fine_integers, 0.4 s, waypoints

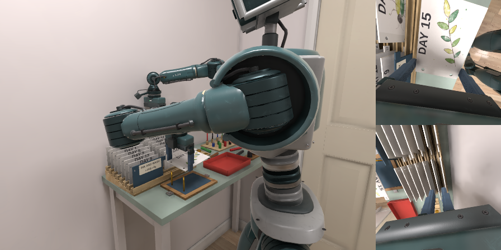R 517 -358 220, 0 0 -100, 90 -43 0, 17. L 323 -144 113, 4 -12 -99, -89 46 -9, 104. Base. Camera 62 627 452, 27 -93 -23, -96 -28 -1
51658,-35812,22016,-26577,-16751,12,1696,32292,-14412,11287,16129,-26576,1867,10433,0,0,0

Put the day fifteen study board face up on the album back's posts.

50957,-36179,17627,-26647,-16638,1,1696,32163,-13799,7995,15786,-26792,1731,9550,-17,6,-2
